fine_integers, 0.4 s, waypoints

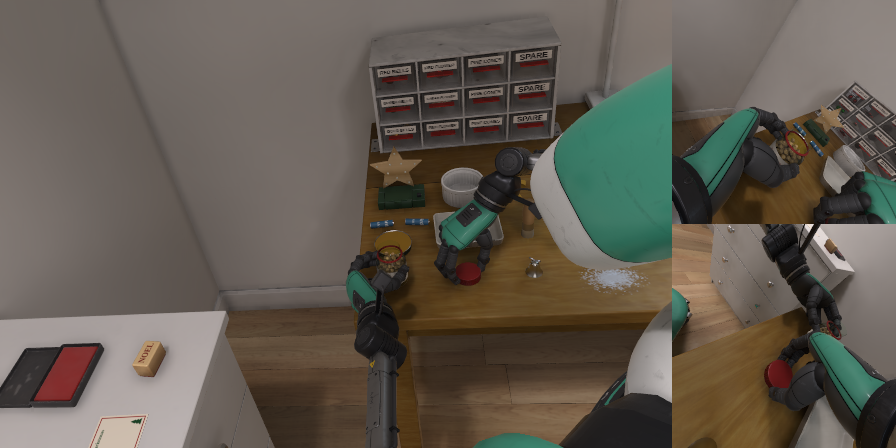R 525 -253 15, 0 1 -100, 33 94 1, 38, tips 16 17 124, 23 71 125, 5 69 125, -10 43 56, -22 42 51. L 620 -148 48, 26 -93 -26, -96 -27 -1, 47, tips 16 -16 124, 24 -78 125, 7 -78 125, -10 -43 56, -22 -42 51. Camera 15 324 771, 66 -42 -62, -63 -76 -16
52505,-25292,1513,-5331,-30926,-136,3767,1555,1743,12447,2289,7124,12533,451,6896,12532,-1035,4296,5586,-2193,4154,5103,61972,-14821,4750,16237,-12465,12498,4670,1557,-1638,12426,2359,-7797,12521,685,-7818,12499,-1002,-4293,5573,-2186,-4156,5122

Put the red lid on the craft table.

52527,-25297,1680,-5320,-30932,-132,2529,1539,1635,12449,2313,7226,12536,360,6906,12542,-1069,4244,5627,-2149,4153,5108,61971,-14820,4702,16226,-12450,12502,3149,1906,-6262,10555,2170,-5406,11967,539,-5628,11808,-1018,-4276,5567,-2136,-4111,5166
